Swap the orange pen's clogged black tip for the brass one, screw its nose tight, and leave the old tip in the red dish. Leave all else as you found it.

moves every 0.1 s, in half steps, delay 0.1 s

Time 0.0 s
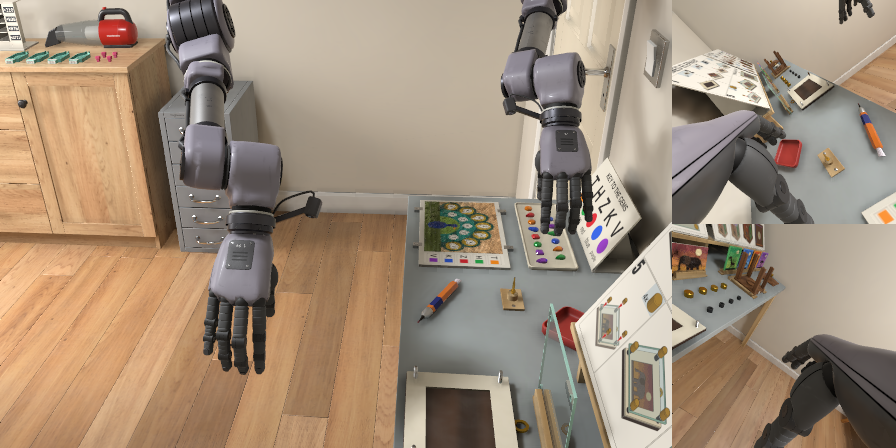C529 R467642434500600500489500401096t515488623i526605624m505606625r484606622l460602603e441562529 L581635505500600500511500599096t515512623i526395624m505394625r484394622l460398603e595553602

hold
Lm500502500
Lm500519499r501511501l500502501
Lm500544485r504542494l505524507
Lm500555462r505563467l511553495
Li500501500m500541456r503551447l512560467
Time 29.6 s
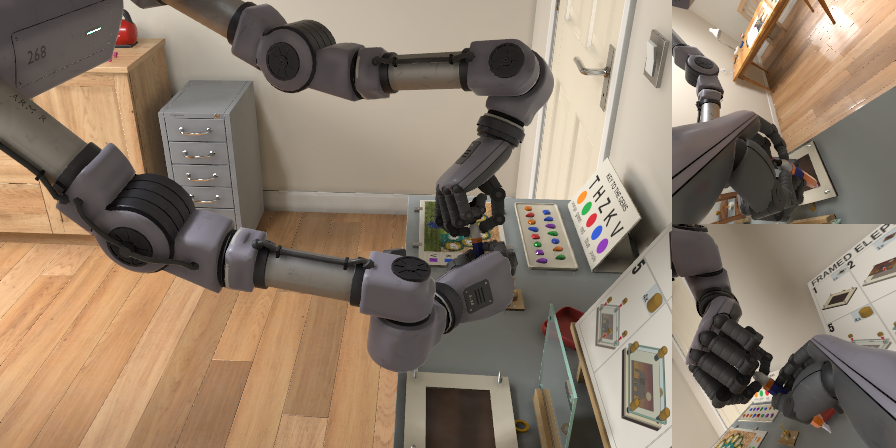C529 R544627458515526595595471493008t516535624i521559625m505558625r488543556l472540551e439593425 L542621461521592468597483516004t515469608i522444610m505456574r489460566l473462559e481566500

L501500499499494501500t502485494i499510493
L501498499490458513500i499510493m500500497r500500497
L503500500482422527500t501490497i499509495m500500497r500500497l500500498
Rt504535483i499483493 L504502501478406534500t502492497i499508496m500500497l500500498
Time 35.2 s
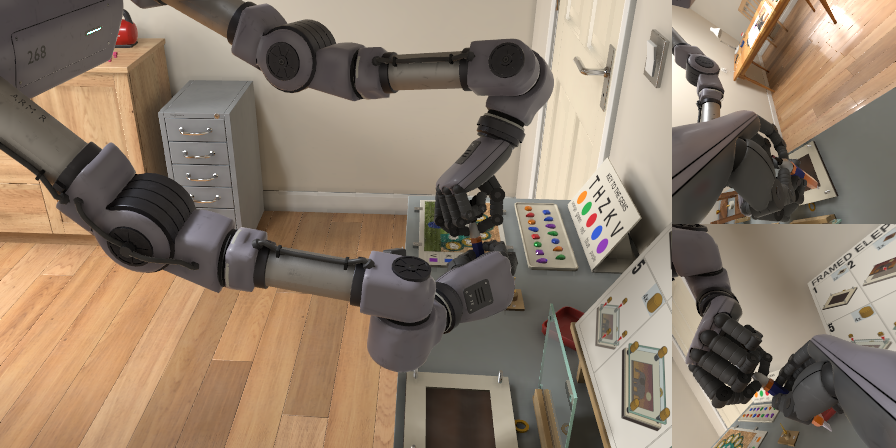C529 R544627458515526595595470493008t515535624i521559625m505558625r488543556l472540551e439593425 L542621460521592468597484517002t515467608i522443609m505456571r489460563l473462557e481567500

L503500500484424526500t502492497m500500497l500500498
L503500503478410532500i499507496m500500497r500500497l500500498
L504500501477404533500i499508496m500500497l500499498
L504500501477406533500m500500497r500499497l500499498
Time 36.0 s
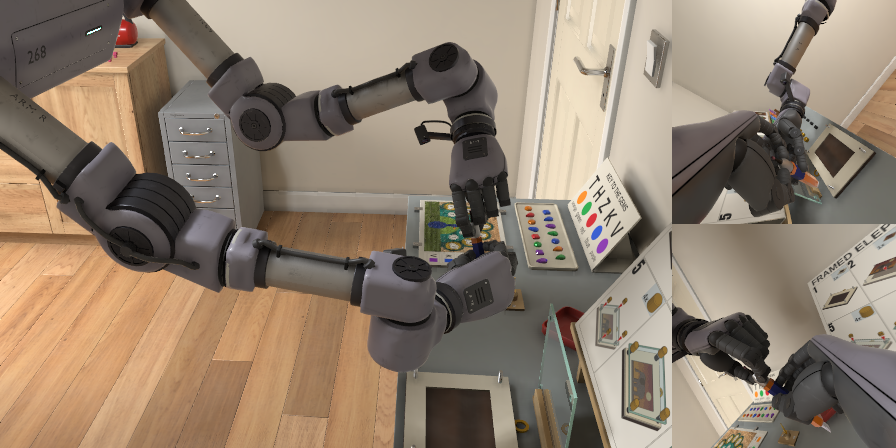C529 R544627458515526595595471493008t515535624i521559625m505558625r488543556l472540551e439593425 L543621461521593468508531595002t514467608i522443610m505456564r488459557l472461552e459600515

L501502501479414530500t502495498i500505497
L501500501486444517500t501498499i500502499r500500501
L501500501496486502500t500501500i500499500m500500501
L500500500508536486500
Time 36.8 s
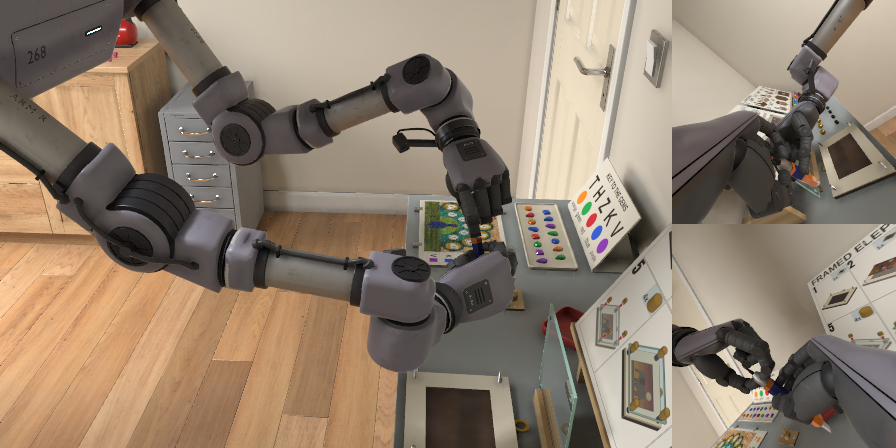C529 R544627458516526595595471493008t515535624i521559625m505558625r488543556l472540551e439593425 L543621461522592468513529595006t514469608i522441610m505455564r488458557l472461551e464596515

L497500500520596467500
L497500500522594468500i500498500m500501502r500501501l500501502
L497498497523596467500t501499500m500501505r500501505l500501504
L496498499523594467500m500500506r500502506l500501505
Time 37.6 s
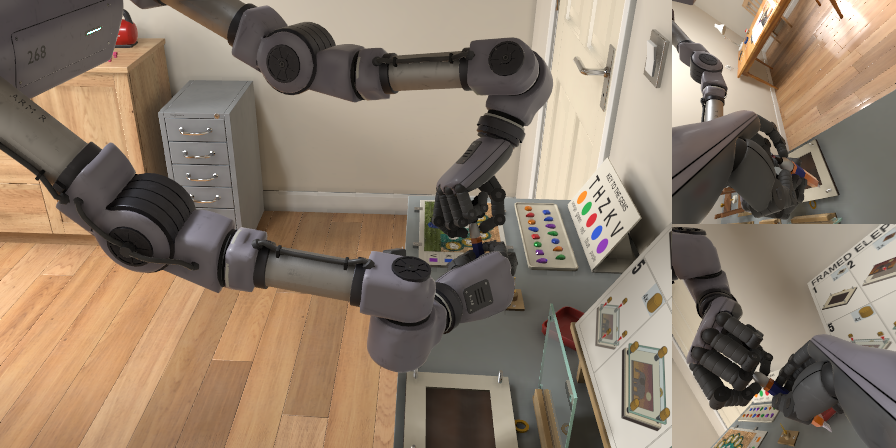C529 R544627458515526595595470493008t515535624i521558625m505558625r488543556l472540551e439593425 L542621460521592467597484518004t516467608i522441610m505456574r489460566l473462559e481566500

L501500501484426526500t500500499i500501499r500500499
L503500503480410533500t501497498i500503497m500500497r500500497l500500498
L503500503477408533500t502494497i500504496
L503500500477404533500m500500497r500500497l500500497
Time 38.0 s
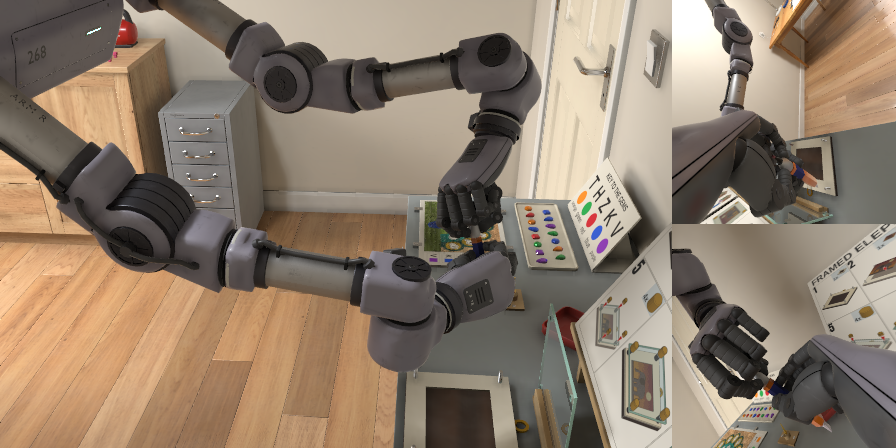C529 R544627458515526595595471493008t515535624i521559625m505558625r488543556l472540551e439593425 L543621460522592468575505566003t515467608i522442609m505456572r489460564l473462558e475583510

L501502501477402533500t501493498i499506498m500500497r500500497l500500498
L501500501477404533500m500500497l500500498
L500500503475404535500t501494498m500500497r500500497l500500498
L502500504475406532500m500500497l500500498
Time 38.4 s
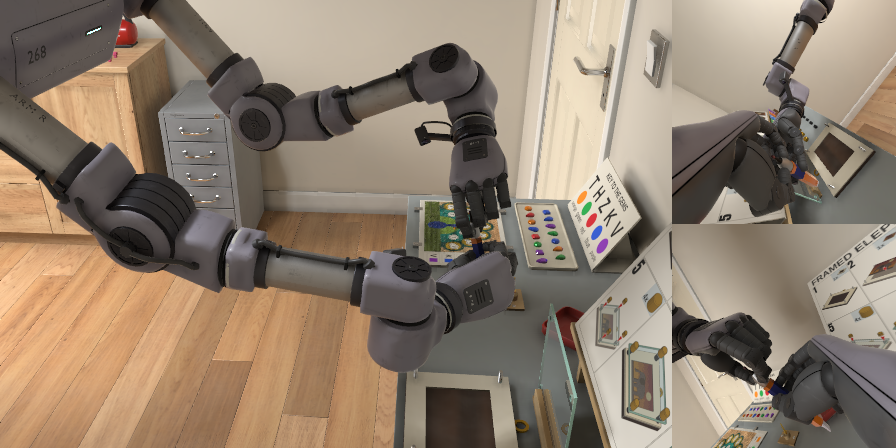C529 R544627458515526595595471493008t515535624i521558625m505558625r488543556l472540551e439593425 L543621461521593469508530595002t515466608i522443609m505456569r489460561l473462555e459600515

L500500503478412529500t502495498i500504498
L500500500486444517500t501498499i500501499m500500501r500500501l500500501
L500500500497486503500t500501500i500499500
L501500499508536486500
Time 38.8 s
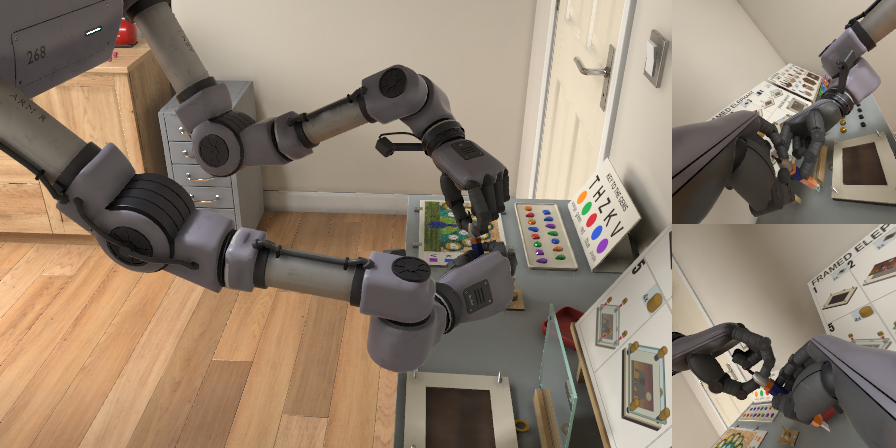C529 R543627458515526595595471493008t515535624i521558625m505558625r488543556l472540551e439593425 L543621461521592467458539582002t515467608i522442609m505456567r489460560l473462555e449605512

L500500497516574474500t500501500i500499500
L501498499522590468500t500501500i500499500
L500496497520592467500t500503500i500497500
L497498497520596467500i500498500
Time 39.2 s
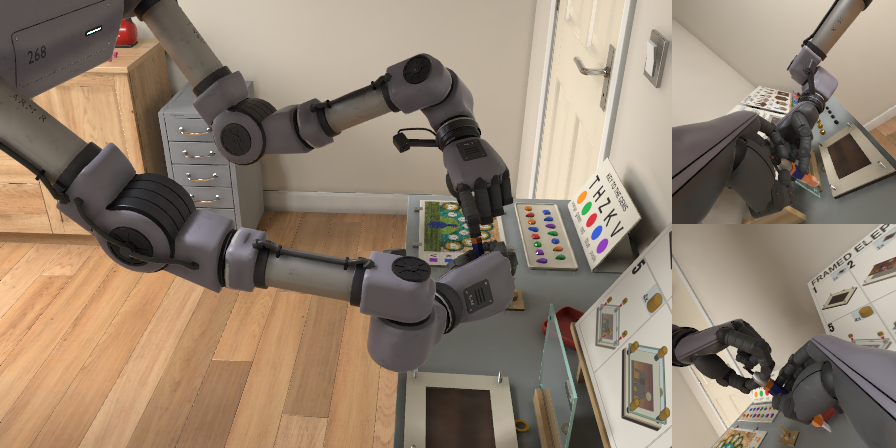C529 R544627458516526595595471493008t515535624i521558625m505558625r488543556l472540551e439593425 L543621461522592468513530595005t514469608i522441610m505456568r489460561l473462555e464596515

Rt505534483m500478487 L499498499522596468500
L499498499523596467500i500499500m500500502r500500501l500500501
L497498500523596467500t501499500m500500504r500500503l500500502
L494500500522594468500i500499500m500500504r500500504l500500503
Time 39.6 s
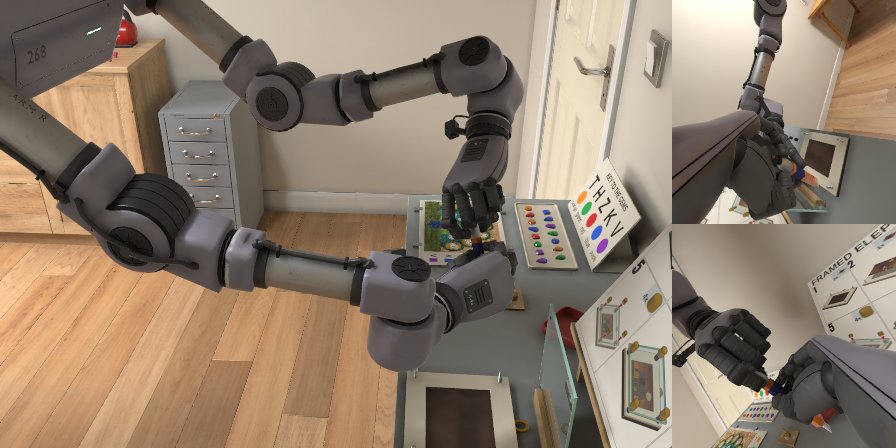C529 R544627458516526595595470493008t515535624i521559625m505557625r488543556l472540551e439593425 L543621460522592467577504564008t514471608i522439610m505456569r489460561l473462556e478578507

L494498500522590468500t501497500i500502500m500500504r500500504l500500503
L497498500515554481500t500494500i499505500r500500503
L499498499506514497500t500495500
L500500500493464513500t500500499i500500499
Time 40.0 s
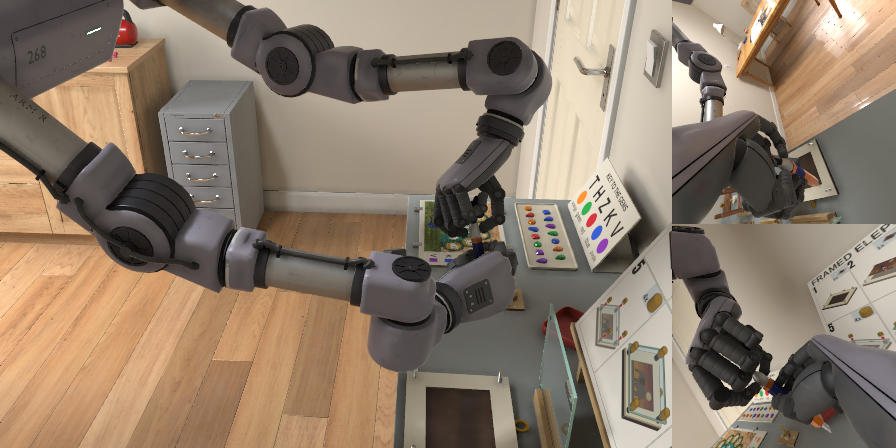C529 R544627458515526595595471493008t515535624i521558625m505557625r488543556l472540551e439593425 L542621460522592467597484518004t515467609i522441610m505456574r489460566l473462559e481567500

L503500500484426526500t501498498i500502498m500500499r500500499l500500499
L501502501480410533500t502496497i500504497m500500497r500500497l500500497
L501500501478406534500t501494498
L501500501477404533500t501494498i500505498m500500497r500500497
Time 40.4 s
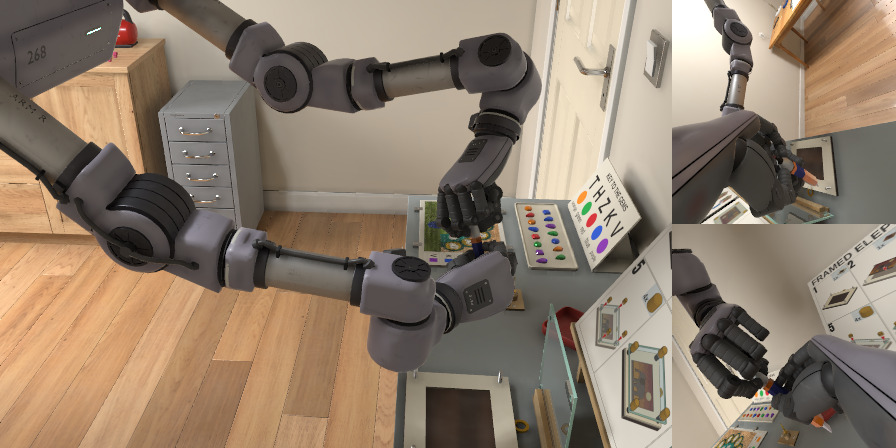C529 R544627458515526595595470493008t515535624i521558625m505557625r488543556l472540551e439593425 L543621460522592468568509572002t515467607i522443608m505456572r489460564l473462557e475583510

L501500501477404533500t501494498m500500497r500500497l500500498
L500502503475404535500i500505498m500500497l500500498
L500502503477404533500t502494498m500500497r500500497l500500498
L500502503477404533500m500500497l500499498
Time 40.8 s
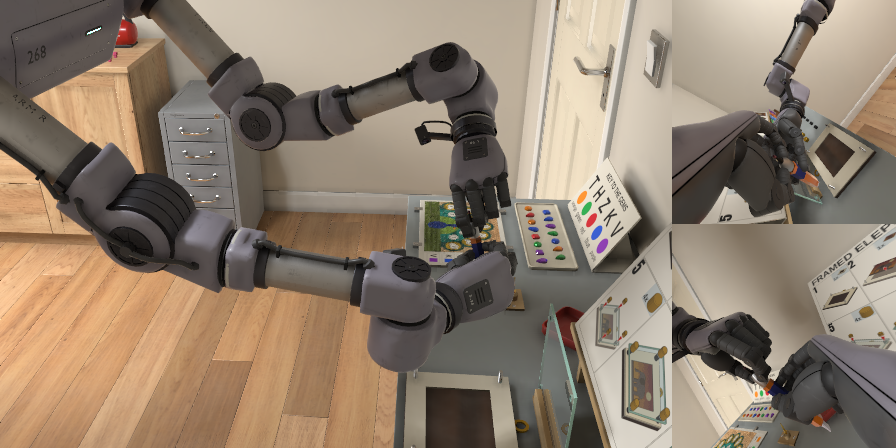C529 R544627458515526595595470493008t515534624i521558625m505557625r488543556l472540551e439593425 L543621461521593468509530595001t514466608i522443609m505456568r489460561l473462555e460600515

L500500503477410530500t502495498i500504498
L499500501486446517500t501498499i500501499m500500501r500500501l500500501
L500500500497488503500t500501500i500499500m500500502
L501500499508536486500
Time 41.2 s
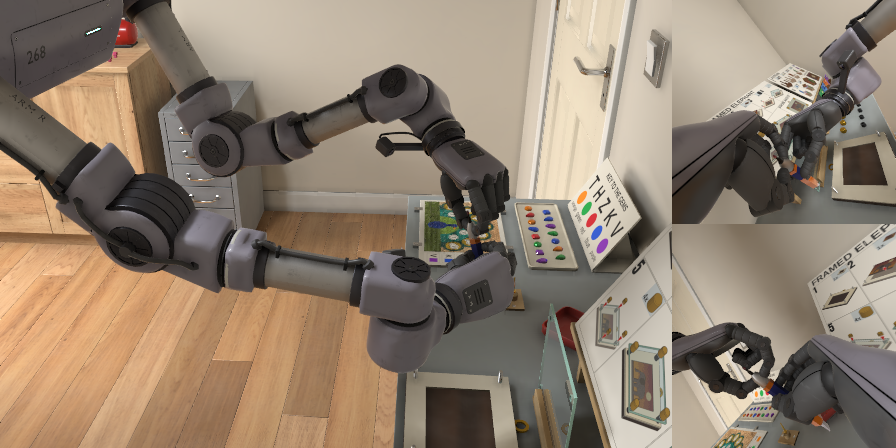C529 R543627458515526595595470493008t515534624i521558625m505557625r488543556l472540551e439593425 L543621461521592467458539582002t514466608i522442609m505456567r489460560l473462554e449605512

L500500497518574473500t500501500i500499500
L500498497520590467500t500501500
L500496497520594467500t500502500i500498500
L497498497522594468500t500502500
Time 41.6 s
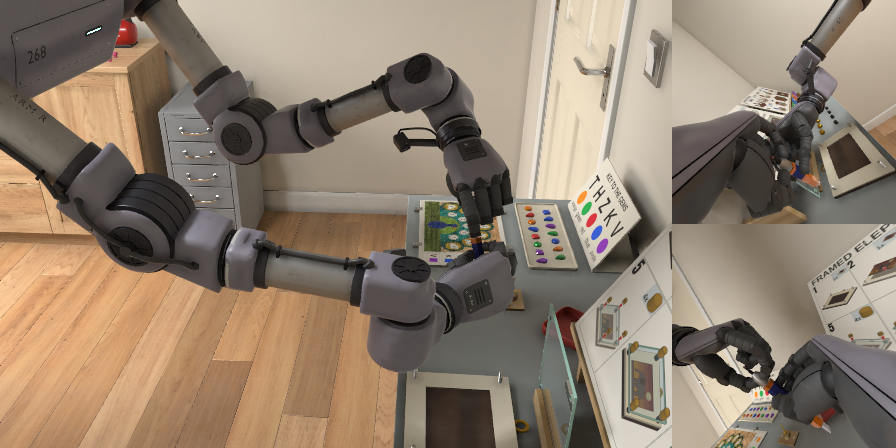C529 R544627458516526595595470493008t515534624i521558625m505557625r488543556l472540551e439593425 L543621461522592468514530594005t514468608i522441609m505456568r489460560l473462555e465596515

L499498499522594468500
L497498497523596467500
L497498500523596467500i500499500m500500501r500500501
L496498499522594468500t501500500m500500503r500500503l500500502
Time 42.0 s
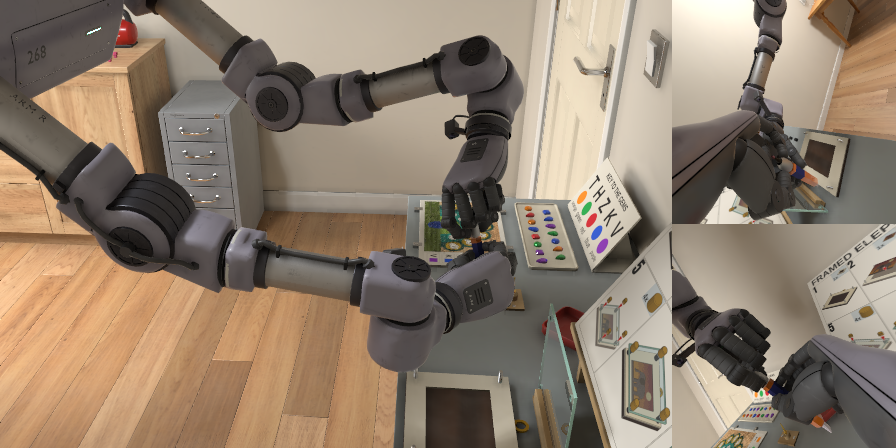C529 R544627458516526595595470493008t515534624i521558625m505557625r488543556l472540551e439593425 L543621460522592467578504563007t514470608i522440609m505456568r489460560l473462555e478578507

L496498502521586470500t502497500i500501500m500500506r500500506l500500505
L497498500515556481500t502494500i500504500
Lt501495500
Lt500501500i500502500
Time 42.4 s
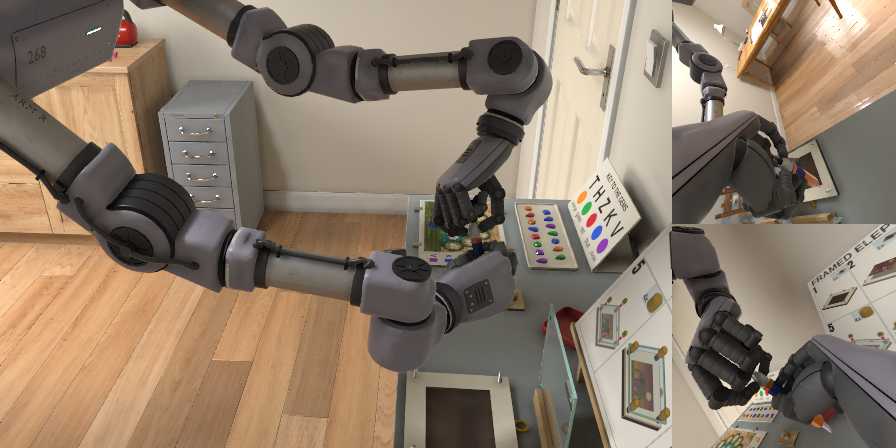C529 R544627458515526595595471493008t515534624i521558625m505557625r488543556l472540551e439593425 L542621460521592467597484517003t516467608i522441609m505456574r489460566l473462559e481566500

Lt500499499i500501499m500500499r500500499l500500499
Lt501496498i500503498m500500497r500500497l500500497
Lt501493497i500505497
L500500500499492501500m500500497r500500497l500500498
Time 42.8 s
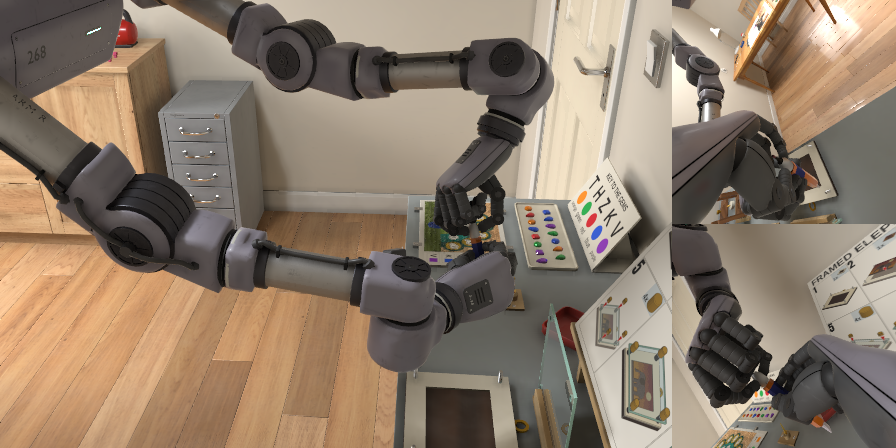C529 R544627458515526595595470493008t515534624i521558625m505557625r488543556l472540551e439593425 L542621460521592468597484517002t516466608i522442609m505456572r489460564l473462557e481566500

L501500499490458513500t501494498i500505498m500500497r500500497l500500498
L503500500482424527500m500500497r500500497l500500498
L503500503478406534500t501494498m500500497r500500497l500500498
L503500503477402533500i499506498m500500497r500500497l500500498
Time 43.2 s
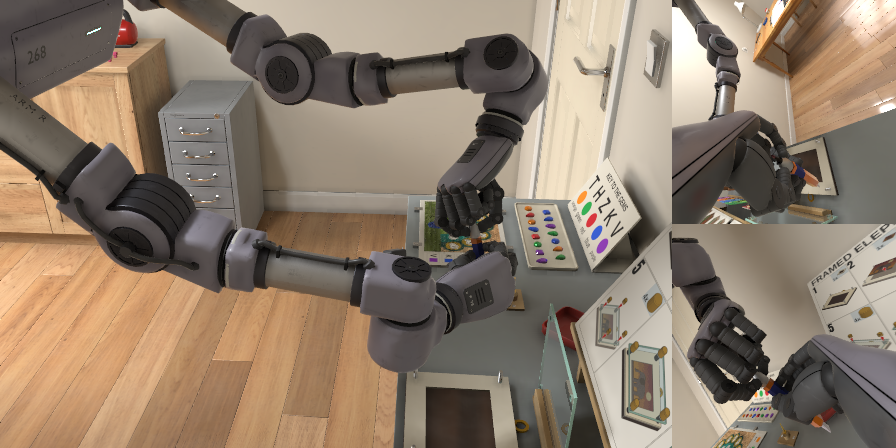C529 R544627458515526595595470493008t515534624i521558625m505557625r488543556l472540551e439593425 L543621460521592468579502561002t515466608i522442609m505456568r489460560l473462555e477579507

L501502501475402535500m500500497l500499498
L501502501475404535500m500500497r500499497l500499498
L503502503475402535500
L502502504477402533500t502493497m500499498l500499498
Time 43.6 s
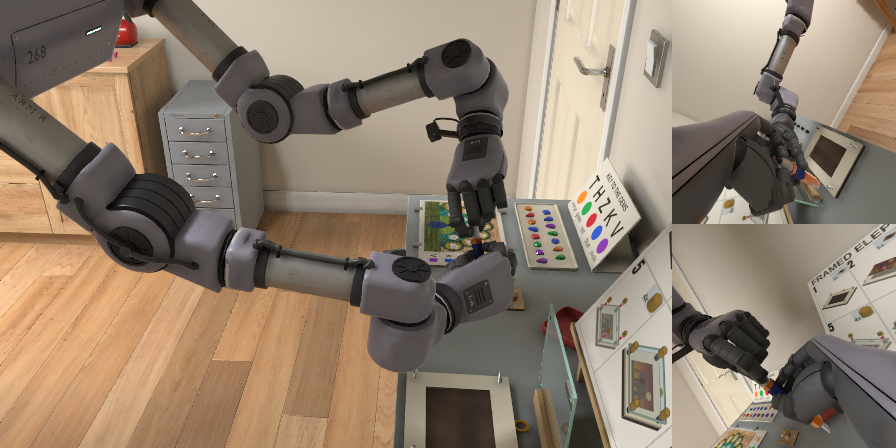C529 R544627458515526595595471493008t515534624i521558625m505557625r488543556l472540551e439593425 L543621461521593468524526593002t515466608i522443609m505456565r488459557l473461553e463597515

L500502503477402533500m500499498r500499499
L501502501478408532500t502495498i500504498
L501500501486442517500t501498499i500502499m500501500l500500501
L500500500496486502500t500501500i500499500m500501501r500501501l500501501
